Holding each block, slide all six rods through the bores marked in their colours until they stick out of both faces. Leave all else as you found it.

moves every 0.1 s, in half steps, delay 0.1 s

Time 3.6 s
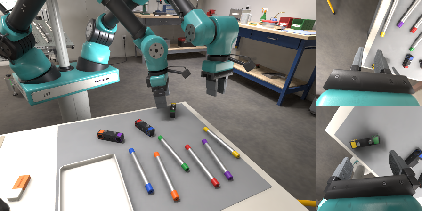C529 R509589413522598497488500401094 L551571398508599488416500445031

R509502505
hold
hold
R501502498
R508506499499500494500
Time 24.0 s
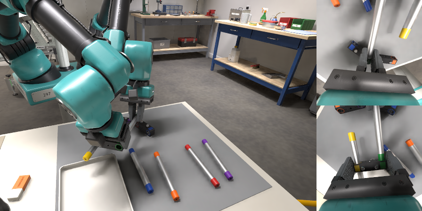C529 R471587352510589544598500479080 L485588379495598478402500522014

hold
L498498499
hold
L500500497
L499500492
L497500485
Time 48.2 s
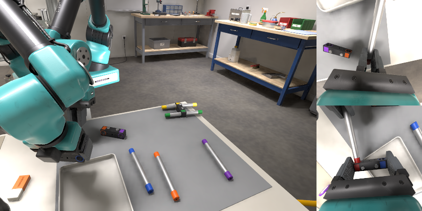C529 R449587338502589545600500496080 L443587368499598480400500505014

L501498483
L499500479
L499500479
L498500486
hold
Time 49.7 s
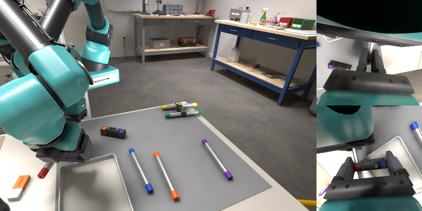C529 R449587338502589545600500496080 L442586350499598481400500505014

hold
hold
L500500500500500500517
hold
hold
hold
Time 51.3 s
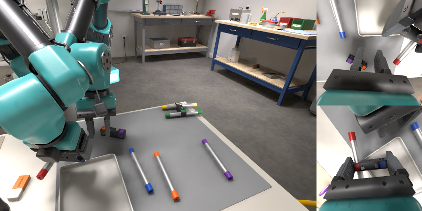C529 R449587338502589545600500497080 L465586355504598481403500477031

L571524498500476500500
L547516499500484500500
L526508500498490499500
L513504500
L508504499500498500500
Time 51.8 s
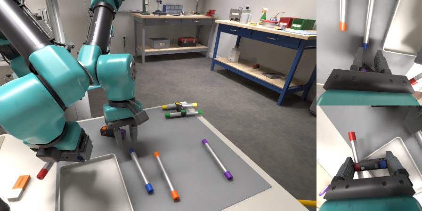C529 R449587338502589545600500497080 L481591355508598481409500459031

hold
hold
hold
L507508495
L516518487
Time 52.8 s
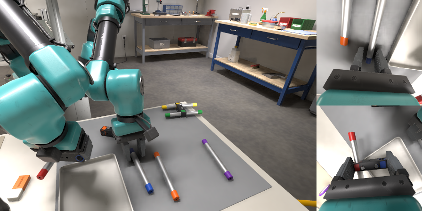C529 R449587338502589545600500497080 L487599350508598481409500458031

L501502498
hold
hold
hold
L500502500500500500469
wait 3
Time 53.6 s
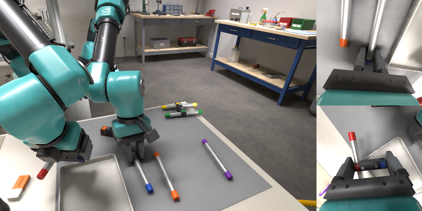C529 R449587338502589545600500497080 L487600350508598481409500459017

hold
hold
L500498500
L500486500
L499466502
L487438513500506500500
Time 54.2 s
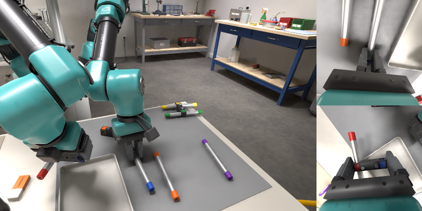C529 R449587338502589545600500497080 L487598350508598481409500459014

L472422526500514500500
L451434545500522500500
L435454563500530500500
L426474571500534500500
L423488571503536500500
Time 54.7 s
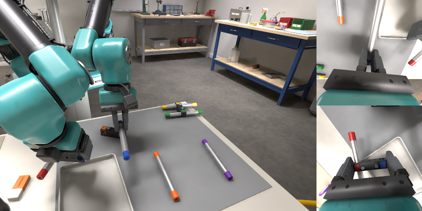C529 R449587338502589545600500497080 L475582362505598479403500477014

L426494564503534500500
L435496550502530501500
L457498522502520501500
L477500497500510500500
L491502493500504500500
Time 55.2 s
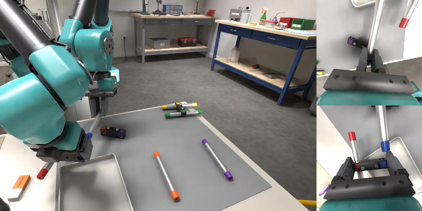C529 R449587338502589545600500497080 L458580374500598480400501503014

hold
hold
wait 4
L501512496497502500500
L503524492497504500500
L505526491
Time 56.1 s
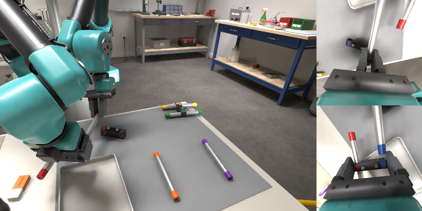C529 R449587338502589545600500497080 L458582373500598479400501504014

L503520490
L500514490
L499508492
L499504492
L499500492
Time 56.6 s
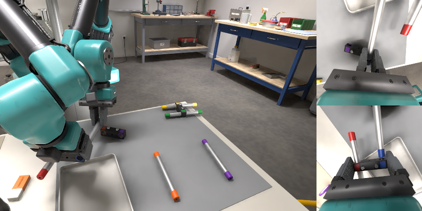C529 R449587338502589545600500497080 L458587370499598479400501505014

L499500489
L500500487
hold
hold
hold
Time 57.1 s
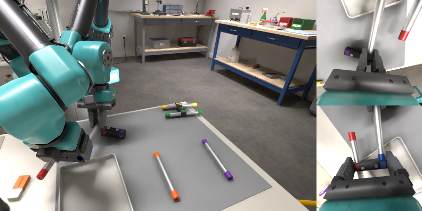C529 R449587338502589545600500497080 L458587368499598479400500505014

L499500492
L499500482
L499500479
L499500482
L500500487
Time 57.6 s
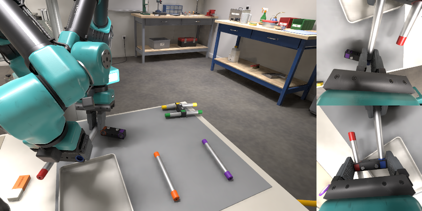C529 R449587338502589545600500497080 L458587365499598479400501505014

hold
hold
L500500500
L500500497
L500500487
L498498473
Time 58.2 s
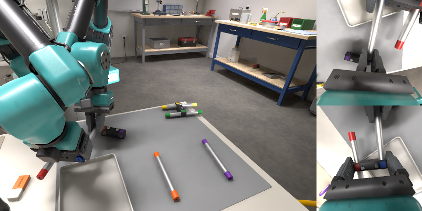C529 R449587338502589545600500496080 L458587362499598479400500505014

L498498455
L496500441
L497500446500500500500
L497498465
L499498482
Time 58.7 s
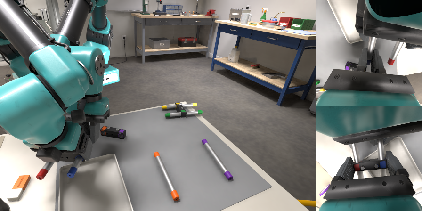C529 R449587338502589545600500497080 L457587350500598479400501505014

hold
hold
L500500500
L500500500500500500517
hold
hold
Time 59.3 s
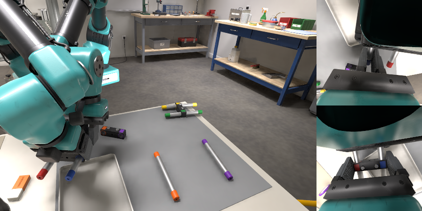C529 R449587338502589545600500497080 L457587349500598479400501505019

hold
L500498503
L503486510
L511474522
L537466537
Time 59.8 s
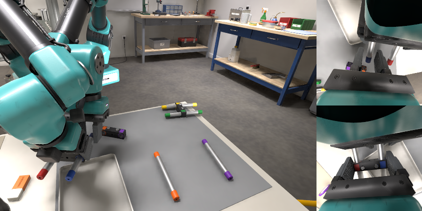C529 R449587338502589545600500497080 L458584350500598479400501505031

R502500501 L567462548500498500500
R513500510500502500500 L588466550
R527498521500506500500 L598476544
R547498540500510500500 L603484541500498500500
R566498558500514500500 L606488541
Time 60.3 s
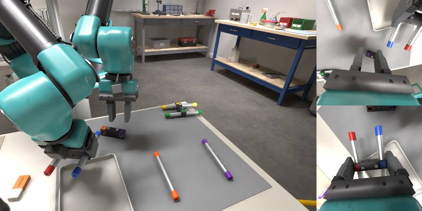C529 R453587342503589545600500493080 L479576363500598479400501504031

R579496568500518500500 L604488539500498500500
R581496569500518500500 L604490537500496500500
R579498571500518500500 L604490537
R582498570501518498500 L605492535501498498500
R581496569501518498500 L606496531501496498500
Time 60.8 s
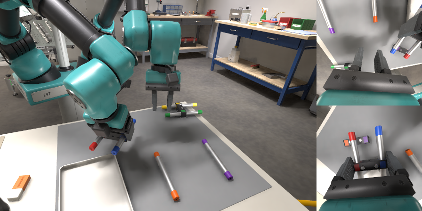C529 R475586361510589544597500477080 L508573373500598479400501502031

R581498569502518501500 L610502526500496500500
R582498570502518501500 L611508521500496500500
R579500568500518500500 L607512513500494500500
R571516562500516500500 L600518506500494500500
R555536549501512498500 L587522500500496500500
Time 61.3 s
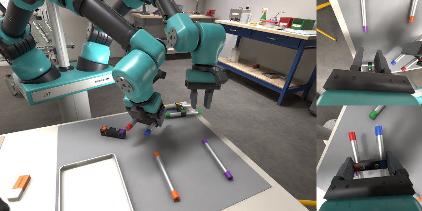C529 R497587380517589542592501461080 L538575379501598479400500497031

R532548528 L562520496501496498500
R511550509 L541512497
R501538498500502500500 L517506498
R500522500
R500510500 L498500499
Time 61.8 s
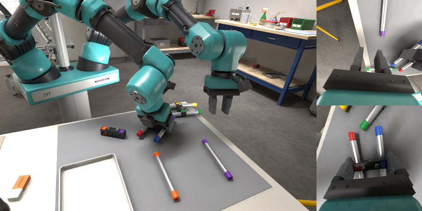C529 R503598385520589542590501456080 L550578379502598480400501495031

hold
R498500499
L500500500
R500500500500500500514
hold
hold
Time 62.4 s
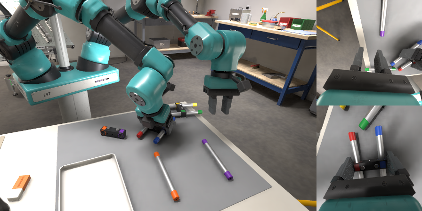C529 R503599385520589542590500457086 L550578378502598480400501495031

hold
hold
R500494500
R500484500
R500470500
R494458498 L498502499500498500500
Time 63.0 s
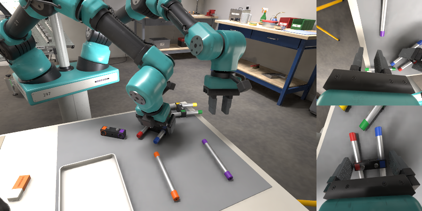C529 R503597385520589542590500457094 L550578378502598480400501495031

R472460488500494500500 L490512490499494502500
R445468476500490500500 L478528480499488502500
R424482467500488500500 L462546465500482500500
R413494462500486500500 L454556455500478500500
R407504459500484500500 L462546465500480500500
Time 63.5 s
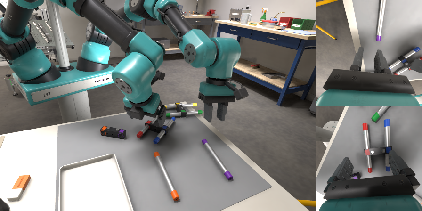C529 R492588381517589543593500462094 L545584374503598479401500486031

R409506461499484502500 L479526481500488500500
R416508464499486502500 L490512490500494500500
R428508468500488500500 L495506493
R451504479500490500500 L497502498
R473502489
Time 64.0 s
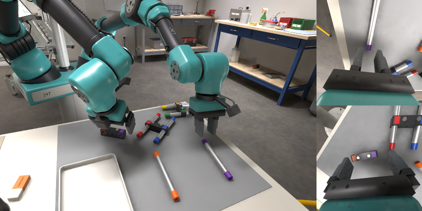C529 R468590370512589544597500475094 L539591368505598480403500476031

R487502494499498502500
R494500495
R498500499
hold
hold
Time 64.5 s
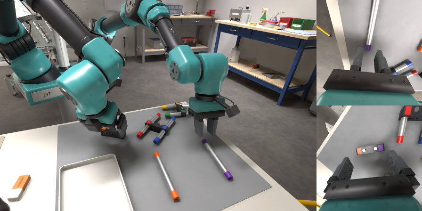C529 R464590368510589544597500478094 L539592368505598480403500476031

R506506512500498500500 L503510492
R510514526 L507520485
R512528533 L509532479
R511538532 L509534479
R507534523 L507530485
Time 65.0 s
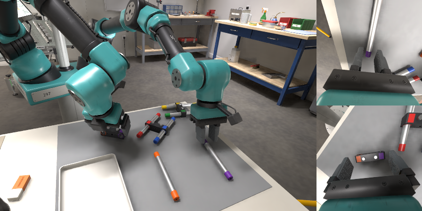C529 R466594374510589544598500478094 L541597365505598480403500476031

R503522515 L503518490
R501508506
hold
hold
R500500500500500500460 L500502500500500500469
R500500500500500500460
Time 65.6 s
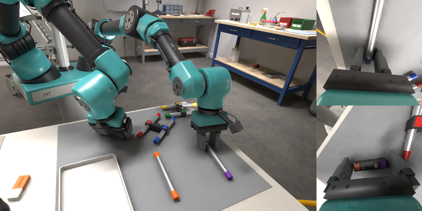C529 R467599377510589544598500478094 L541600363505598480403500476031

R500500500500500500460
R500500500500500500460
R500500500500500500490
R500500500500500500490
R500494500500500500490 L500494500
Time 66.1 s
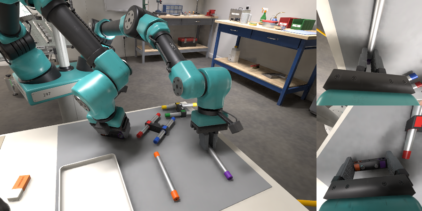C529 R467599377510589544598500478080 L541600363505598480403500476014

R501482498 L500480500
R499462489 L492458501
R494442475 L476436504500504500500
R490444451 L454432510500510500500
R484464426500498500500 L432444515500514500500
